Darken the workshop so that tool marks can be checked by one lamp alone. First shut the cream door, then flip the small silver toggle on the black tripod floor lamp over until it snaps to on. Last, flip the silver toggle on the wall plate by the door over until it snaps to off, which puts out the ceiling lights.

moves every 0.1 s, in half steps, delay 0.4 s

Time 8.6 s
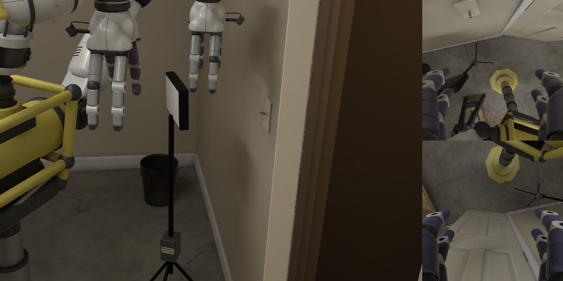C524 R441621582500600500506500600202t529383735i529616735m471616735r471384735e349567514 L496634686500600500494500400202t529617735i529383734m471383734r471617734e430583778

hold
R509502487500500496500
R522506463499502488500
R538508438497504480500
R549510421498504474500
R555512413498502472500
R556514411498502470500
R558514411496504468500e453510443
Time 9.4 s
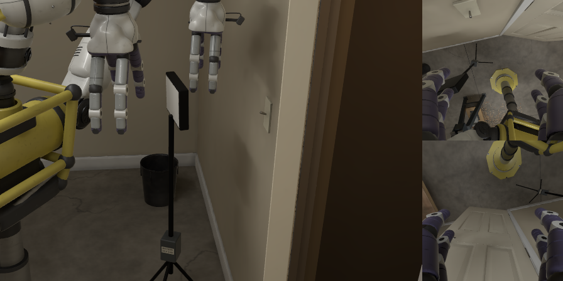C524 R444622577506600499507501600202t529383735i529616735m471616735r471384735e348567512 L496634686500600500494500400202t529617735i529383734m471383734r471617734e430583778

R558512411496506468500e455510449
R559512413496504468500e459514449
R559512413496504468500
R562512412496504468500
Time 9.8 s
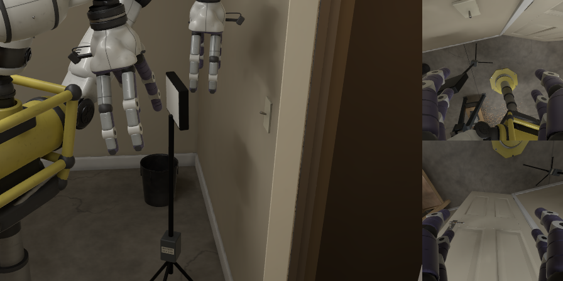C524 R457625558526597497509501600202t529383735i529616735m471616735r471384735e341570499 L496634686500600500494500400202t529617735i529383734m471383734r471617734e430584778

R561512416496504468500e480534437
R563514418496504468500e488544431
R567516416496504468500e486540441
R569514416496504468500e483530453
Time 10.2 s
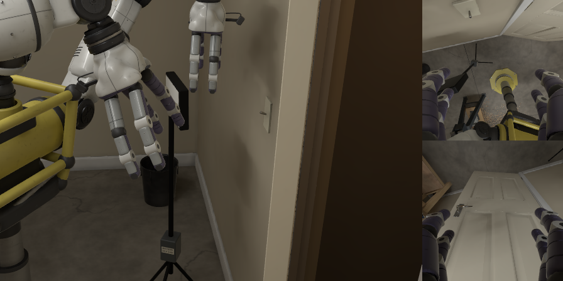C524 R472627539546589493513501599202t529383735i529617735m471616735r471384735e333573488 L496634686500600500494500400202t529617735i529383734m471383734r471617734e430584778

R569512422496504468500e486526461
R571512426496504468500
R577516425494506466500
R574512434496504472500
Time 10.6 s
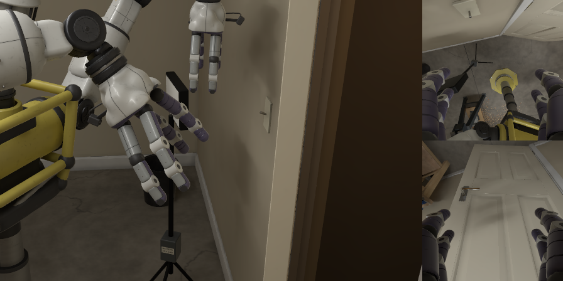C524 R487630520563577489516501599202t529383735i529617735m471617735r471384735e331581476 L496634686500600500494500400202t529617735i529383734m471383734r471617734e430584778

R571508446497502482500e525518489
R565504460499502490500e532512500
R556502473e534510504
R535500486e522504505
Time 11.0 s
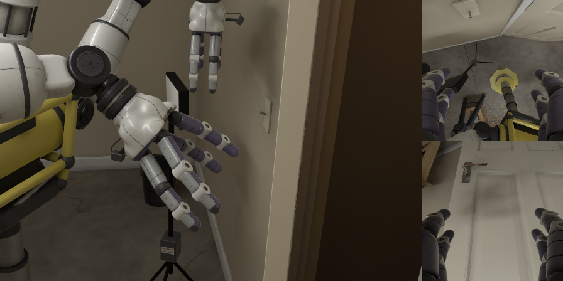C524 R504633503578561485519500598202t529383735i529617735m471617735r471384735e331587468 L496634686500600500494500400202t529617735i529383734m471383734r471617734e430583778

R514498495
R502498500498500496500
hold
hold
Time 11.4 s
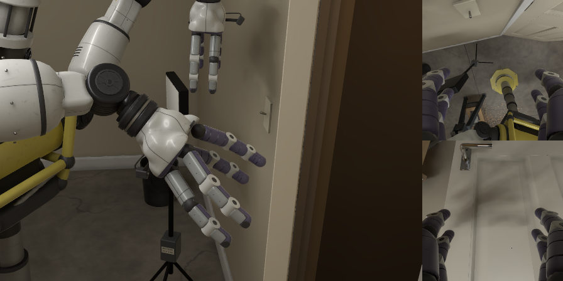C524 R517633495580557484519500598202t529383735i529617735m471617735r471384735e338591467 L496634686500600500494500400202t529617735i529383734m471383734r471617734e430583778

R508500498
R522498497
R532500494
R534502494500498500500
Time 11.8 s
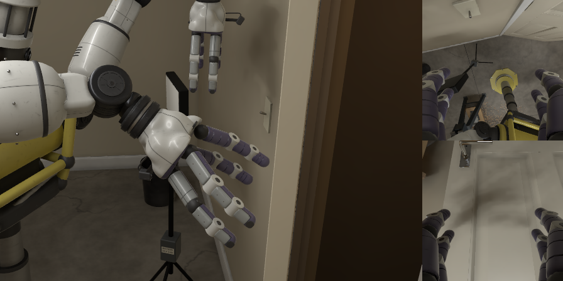C524 R518633495581556484519500598202t529383735i529617735m471617735r471384735e339591467 L496634686500600500494500400202t529617735i529383734m471383734r471617734e430583778

R537500492500496498500
R539498488500494498500
R551500485498490498500
R561502486500488498500
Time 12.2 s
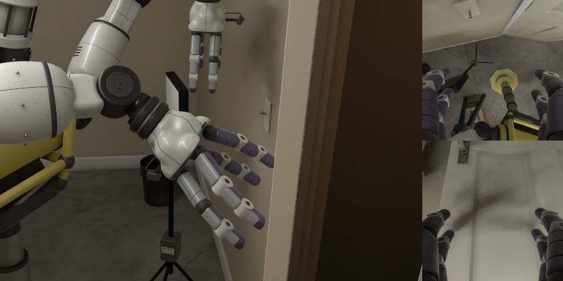C524 R523633494581556484519500598202t529383735i529617735m471617735r471384735e343592468 L496634686500600500494500400202t529617735i529383734m471383734r471617734e430583778

R565502488500486498500e548532497
R565500488500486498500
R563500490500488496500
R565500490500490496500
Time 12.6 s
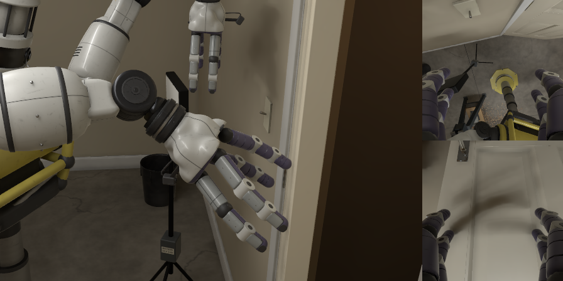C524 R532633492582556488514501599202t529383735i529617735m471617734r471383734e350596468 L496634686500600500494500400202t529617735i529383734m471383734r471617734e430583778

R565500490500490496500
R566498494500488496500
R566500496500488496500
R566500498498488496500
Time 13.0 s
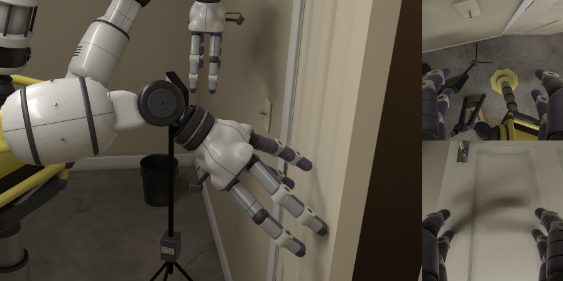C524 R546633490582557497504500600202t529383735i529617735m471617734r471383734e362604468 L496634686500600500494500400202t529617735i529383734m471383734r471617734e430583778

R560500500498492496500
R550498499500494496500
R538498500500496496500
R530498500498496496500
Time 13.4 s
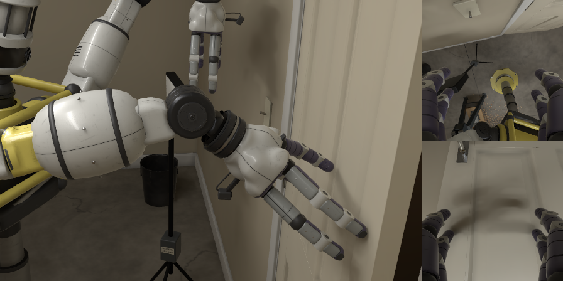C524 R560633489582557505494500600202t529383735i529617735m471617734r471383734e376613472 L496634686500600500494500400202t529617735i529383734m471383734r471617734e430583778

R528498502498498496500
R526498502498498496500
R528500502
R538500504500496498500
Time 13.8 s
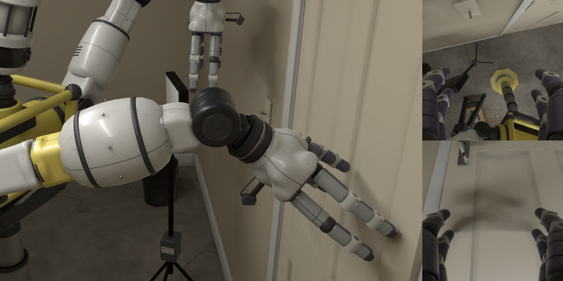C524 R571633489582557511487499599202t529383735i529617735m471617734r471383734e389621479 L496634686500600500494500400202t529617735i529383734m471383734r471617734e430583778

R540502508m500497501 L506502500
R532502508m500495502
R522504507500498502500 L504504500
Rm500494503r500503502
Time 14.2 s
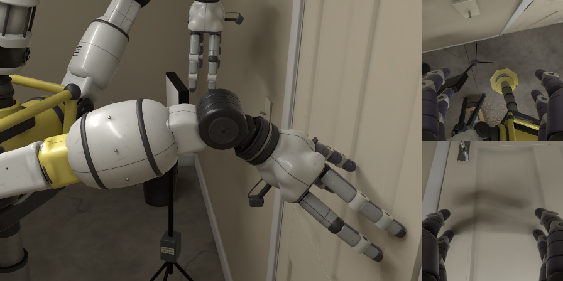C524 R574633489583555511487500599202t529383735i529617735m471620733r471383734e393623483 L495634686500600500494500400202t529617735i529383734m471383734r471617734e430583778

R512502507r500504502 L502502500
R498502504m500494503r500505502 L501498516498500500500
R472502500m500493502r500506502 L497492542494498502500
R436500494m500494502 L493488574484494503500
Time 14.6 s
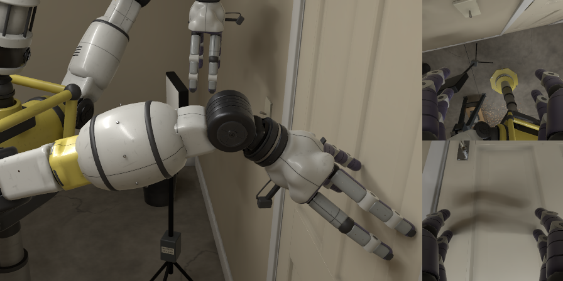C524 R577632489582555513485500599202t529383735i529617735m471620733r471380733e397625487 L495634686500600500494500400202t529617735i529383734m471383734r471617734e430583778

R407494488m500501500r500500499 L490488596472488502500
R401494486m500504499r500498499 L492492604468486502500
R417500487e421482441 L495498606468486504500
R439504488m500502499e444490461 L502504602470486506500
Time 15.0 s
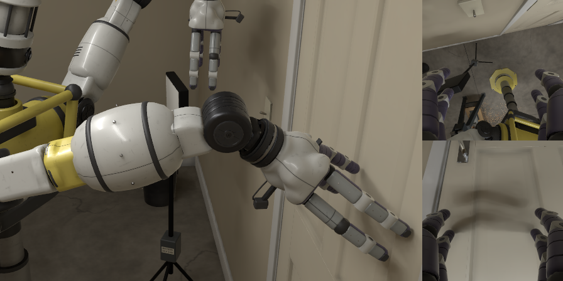C524 R574633490583555512485500599202t529383735i529617735m471613736r471385735e394624483 L495633692499600497495497400202t529617735i529383735m471383735r471617734e429585782

R456502493e465498476 L502508598472488506500
R468500494 L502510592476488505500
L505514586478488505500
L505516576480490505500
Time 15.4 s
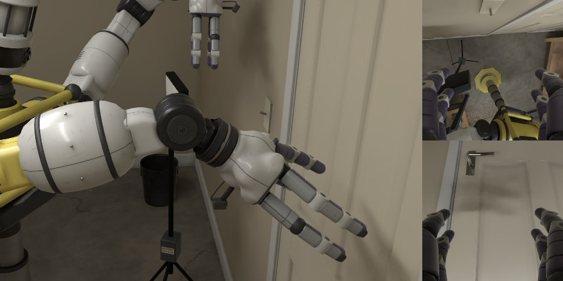C524 R555632486584554510487502599202t529383735i529617735m471616735r471383734e373617465 L494632713500595470506470405202t529617735i529383735m471383735r471617734e425610808

R500504498 L505514556488494505500
L502508528498498504500
L497502510504500502500
L498502508504500502500
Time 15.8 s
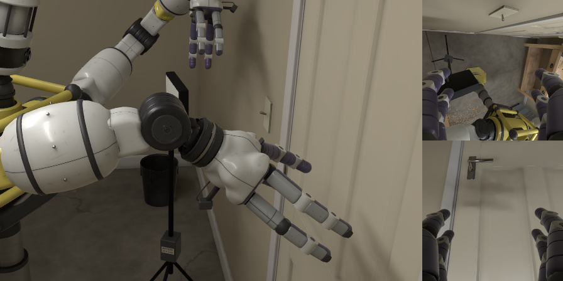C524 R549632486583555512486501599202t529383735i529617735m471617735r471383734e366616461 L495633732502586449516449415202t529617735i529383735m471383735r471617734e427642823

L501504512500500502500
L503504514
R500500500 L501502512498498500500
L499502510498498500500e500512502
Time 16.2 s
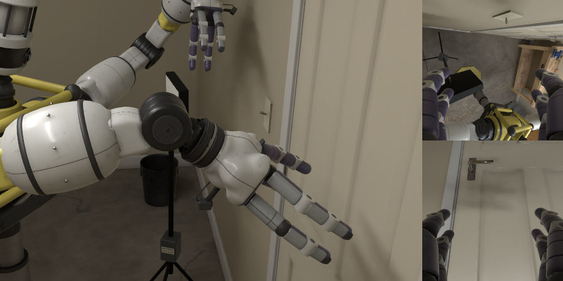C524 R549632485582556512485500599202t529383735i529617735m471617735r471383734e367617462 L495635738502583444519444419202t529617735i529383735m471383735r471617734e432658825

L501504510498498502500e500512502
L501504510498500502500e500512502
L501504510498500500500e496512504
L499504512498498500500e492510505
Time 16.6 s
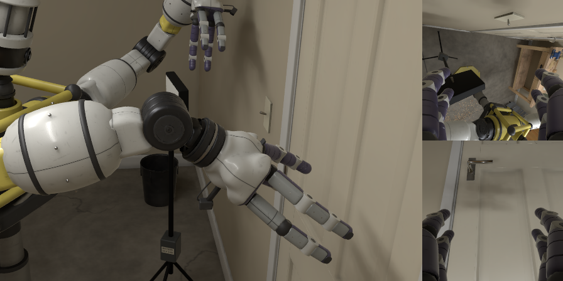C524 R549633486582556512485500599202t529383735i529617735m471617735r471383734e367617462 L496635741503581442520443420202t529617735i529383735m471383735r471617734e434661825

L499502512498498502500e490506505
L501504510498498502500e492508505
L502504508498500500500e490504505
L500502508498500500500e486502507
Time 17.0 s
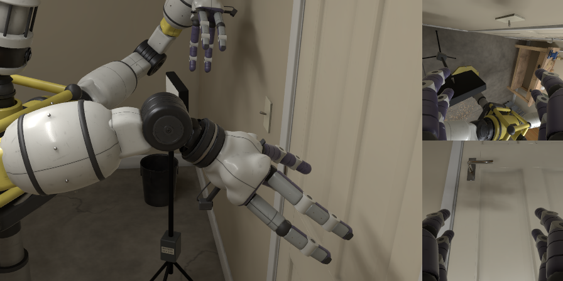C524 R549633486582556512485500599202t529383735i529617735m471617735r471383734e367617462 L496636743503580440521441422202t529617735i529383735m471383735r471617734e434665826

L499504510498498500500e481498509
L501504512496498500500e481502509
L501504514496498500500e481506509
L503510522492496502500e451492519
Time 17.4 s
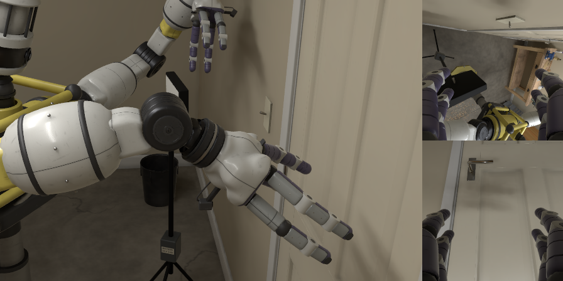C524 R549633486582556512485500599202t529383735i529617735m471617735r471383734e367617462 L496637745503578438522439424202t529617735i529383735m471383735r471617734e434667826

L506520536488494501500e406482532
L505524548484492501500e390480533
L509526553480490501500e396490528
L515544555476486503500
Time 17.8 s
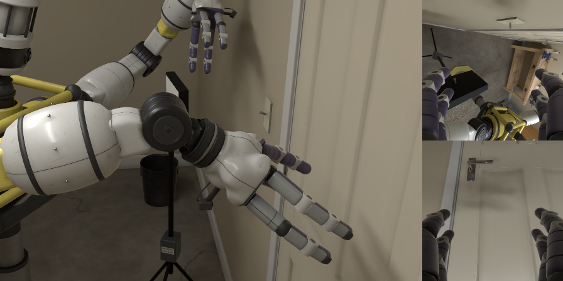C524 R549633486582556512485500599202t529383735i529617735m471617735r471383734e367617462 L497637747503576435523436426202t529617735i529383735m471383735r471617734e429668828

L519564555472484502500
R500498502 L520578535470484502500
L522590503470482502500
L520582475476486503500
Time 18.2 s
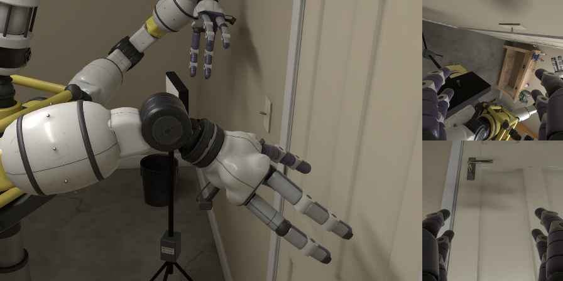C524 R549633486582555512485500599202t529383735i529617735m471617735r471383734e367617461 L499643757506567426528427437202t529617735i529383735m471383735r471617734e410665834

L514566461484488501500
L510546461492492500500
R500500500 L506532466500496500500
L503516478
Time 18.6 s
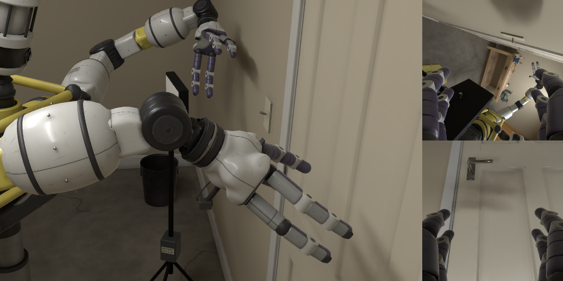C524 R549633486582555512485500599202t529383735i529617735m471617735r471383734e367617461 L504660761513547413535416460202t529617735i529383735m471383735r471617735e388669838

L501506490
hold
hold
hold
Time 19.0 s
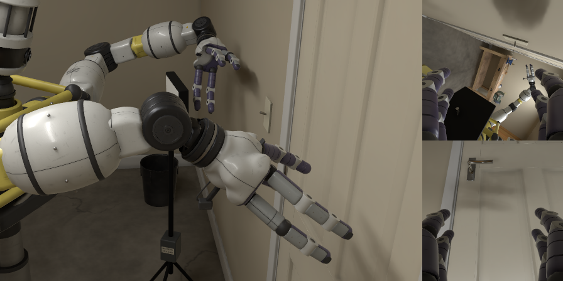C524 R549632486582556512485500599202t529383735i529617735m471617735r471383734e367617462 L506669753516541410537413467202t529617735i529383735m471383735r471617735e381672839

hold
L487500483
L474502468e478508501
L464500468
L461496478
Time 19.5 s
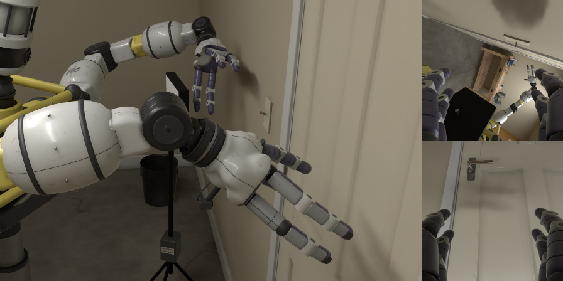C524 R549633486582556512485500599202t529383735i529617735m471617735r471383734e367617462 L506669752516542411537414466202t529617735i529383735m471383735r471617735e381672839

L471494486
L482490493
L494486498
L498482500
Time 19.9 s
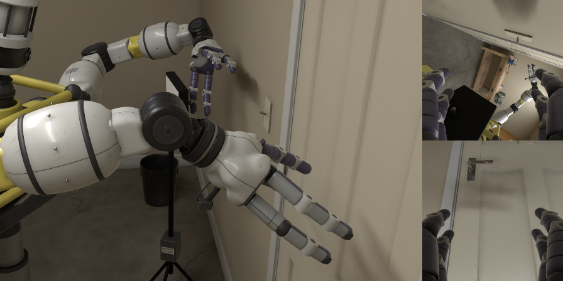C524 R549633486582556512485500599202t529383735i529617735m471617735r471383734e367617462 L501669747516542411537414466202t529617735i529383735m471383735r471617735e377673839

L500478500
L498478500
L498482498m500502501
L500488498
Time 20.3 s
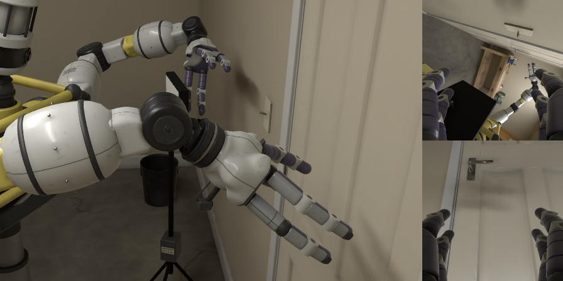C524 R549633486582556512485500599202t529383735i529617735m471617735r471383734e367617462 L497667745517542411537414466202t529617735i529383735m471382734r471617735e374672839

L502494500m500503501
hold
Lm500505502
Lm500506502
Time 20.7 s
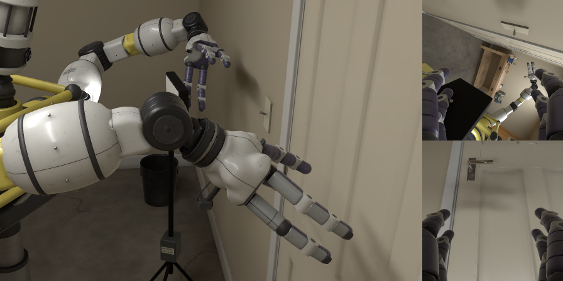C524 R549633486582556512485500599202t529383735i529617735m471617735r471383734e367617462 L497663745516542411537414466202t529617735i529383735m471381734r471617735e375672839

R500500500 L502498500
L512500507m500507503
L523504511506498500500
L523506513516498499500
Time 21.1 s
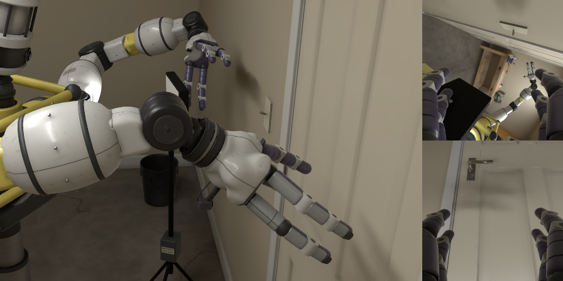C524 R549633486582556512485500599202t529383735i529617735m471617735r471383734e367617462 L497663745516542411537413466202t529617735i529383735m471381733r471617735e376672839

L517504515526496496500m500499499
L509498521535494492500m500496499
L505494520539492490500
L500488502539492490500m500498499
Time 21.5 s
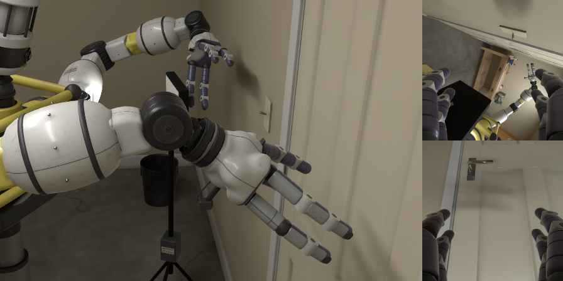C524 R549633486582556512485500599202t529383735i529617735m471617735r471383734e367617462 L500663747517544412537414464202t529617735i529383735m471387736r471617735e378671839

L499484480537494492500e520466495
L500484466539494492500e534466494
L504486464537494490500
L504490464535494490500
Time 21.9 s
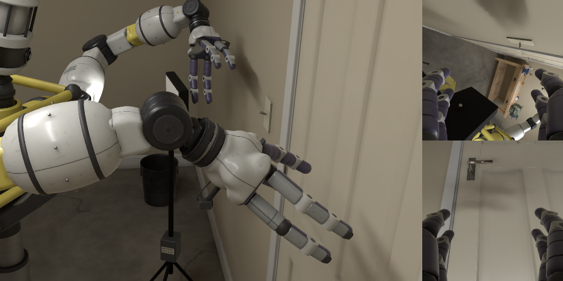C524 R549632486582556512485500599202t529383735i529617735m471617735r471383734e367617462 L503663752523564426534424445202t529617735i529383735m471383735r471617735e381664838

L506492464535494490500
L508494466531496492500e553470487
L508496468527498492500e567490488
L508498474524498493500e561494490
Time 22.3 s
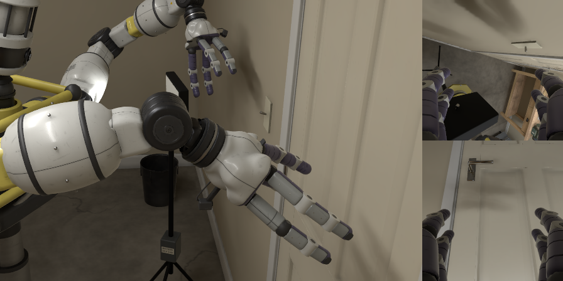C524 R549633486582556512485500599202t529383735i529617735m471617735r471383734e367617462 L503661746531580449533441427202t529617735i529383735m471384734r471617735e388656837

L507500478520496493500
L505500478518498495500
L505500478518498495500
L507502478518498495500
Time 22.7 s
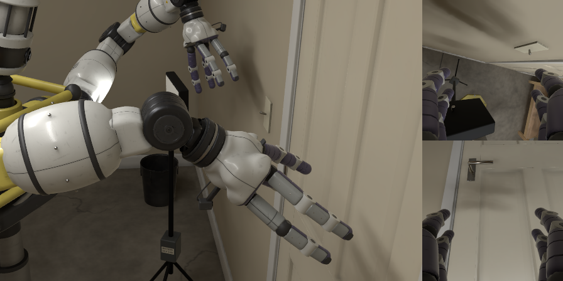C524 R549633486582556512485500599202t529383735i529617735m471617735r471383734e367617462 L505660740538588471533458415202t529617735i529383735m471384734r471617735e400650834

L507502480520498495500e493430478
L507502480520498495500e476408468
L509504479520498493500e473400458
L512506475525498491500
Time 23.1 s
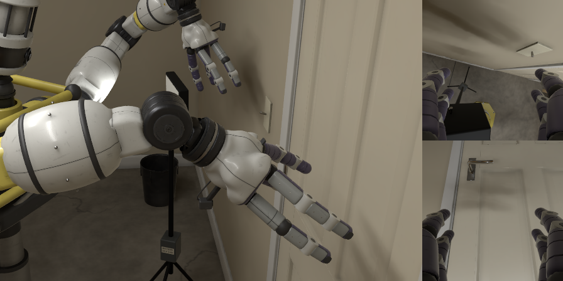C524 R549633486582556512485500599202t529383735i529617735m471617735r471383734e367617462 L507660736542590488535472411202t529617735i529383735m471384734r471617735e408642830

L516516473523498491500
L524528469512498495500
L528540474504500496500
L525538486
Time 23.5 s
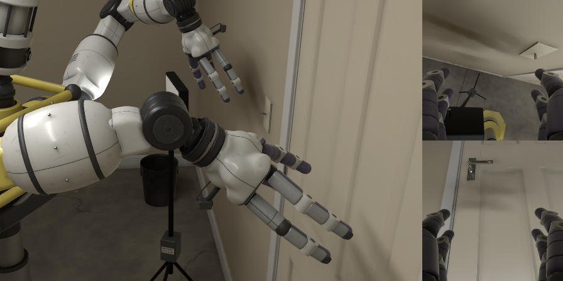C524 R549633486582556512485500599202t529383735i529617735m471617735r471383734e367617462 L509661732545589506537488408202t529617735i529383735m471384734r471617735e405620821

L514530495
hold
L500504502
hold
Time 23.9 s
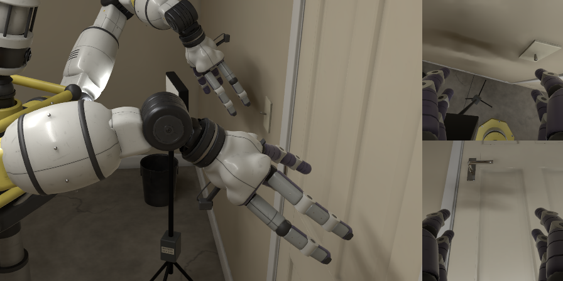C524 R549633486582556512485500599202t529383735i529617735m471617735r471383734e367617462 L514668726547587518538498408202t529617735i529383735m471384734r471617735e409604810

hold
L520496505
L538494508
L546498509
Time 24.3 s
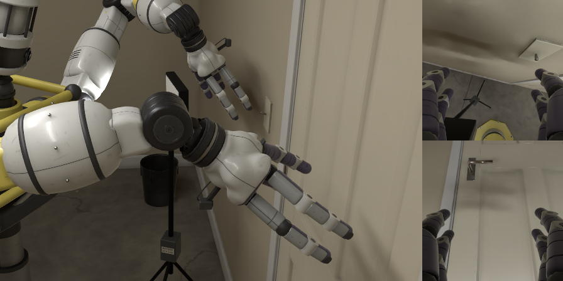C524 R549633486582556512485500599202t529383735i529617735m471617735r471383734e367617462 L515671726548587516538496407202t529617735i529383735m471384734r471617735e411606811

L544502507
L530504506
L516508503
L506514500
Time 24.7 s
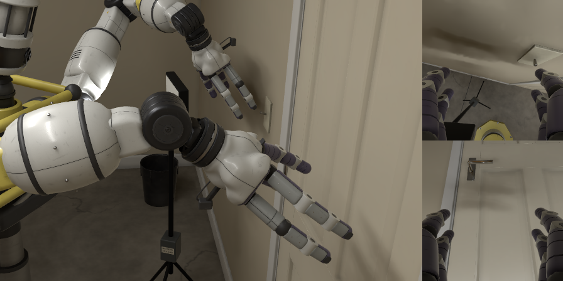C524 R549633486582556512485500599202t529383735i529617735m471617735r471383734e367617462 L521670727547587515537496407202t529617735i529383735m471384734r471617735e412606810

L502518500
L500520500
L500520500
L500520500
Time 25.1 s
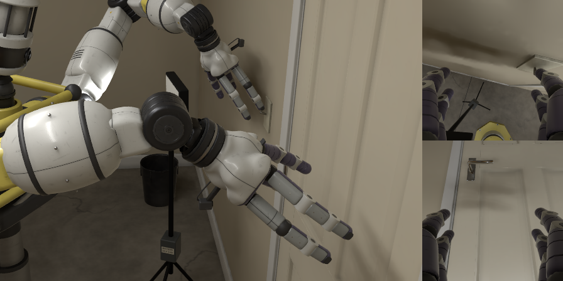C524 R549633486582556512485500599202t529383735i529617735m471617735r471383734e367617462 L527672728547587515537496407202t529617735i529383735m471384734r471617735e416606809

L500514500
L500506500
hold
hold
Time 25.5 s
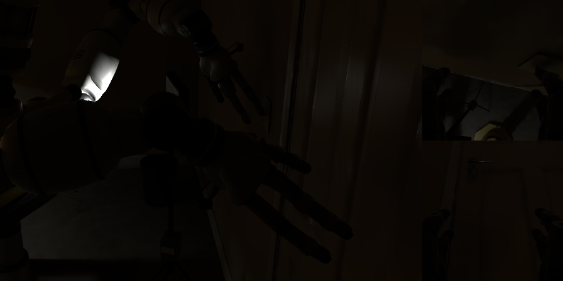C524 R549632486582556512485500599202t529383735i529617735m471617735r471383734e367617462 L527676728548586515537495407202t529617734i529383735m471384734r471617735e417608810

hold
L490486499t500499500
L478468497
L466444494
L460430494
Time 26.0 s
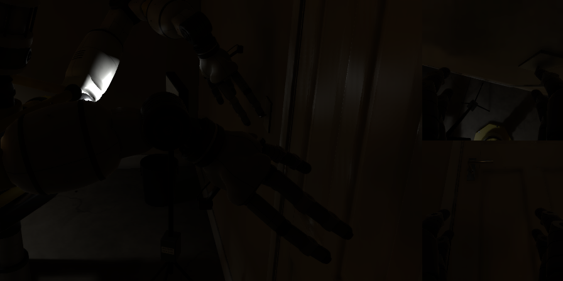C524 R549633486582556512485500599202t529383735i529617735m471617735r471383734e367617462 L527677728548586515537496407202t530617734i529383735m471384734r471617735e417609810

L460422494t500501500
L460422494
L462424494
L468430494
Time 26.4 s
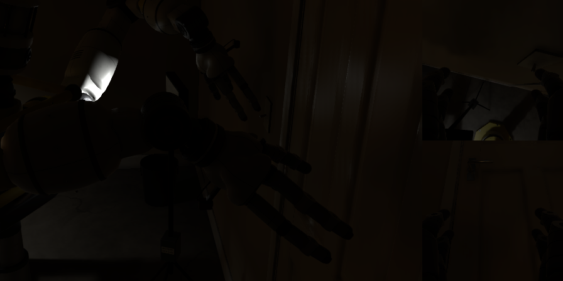C524 R549633486582556512485500599202t529383735i529617735m471617735r471383734e367617462 L522670727548586515537496407202t530616734i529383735m471384734r471617735e413606810

L476444497
L484464497
L492484500
hold
